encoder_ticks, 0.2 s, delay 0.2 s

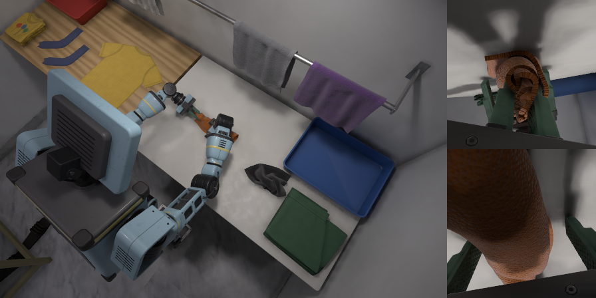R joints 71 1 -32 53 47 -86 -65, 603 -39 18, -1 43 -90, -100 0 1, 93. L joints 65 4 -12 47 69 -81 -110, 615 60 37, 5 -85 -53, 92 -17 36, 14. Torso joints 446. Base. Camera 213 -483 1267, 25 25 -94, 61 -79 -5
2853,2061,1684,2646,2588,1074,1303,93,2788,2088,1908,2584,2831,1123,794,14,446,0,0,2048

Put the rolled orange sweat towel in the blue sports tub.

2864,2056,1685,2624,2589,1079,1295,87,2789,2088,1906,2581,2828,1125,794,10,446,0,0,2048
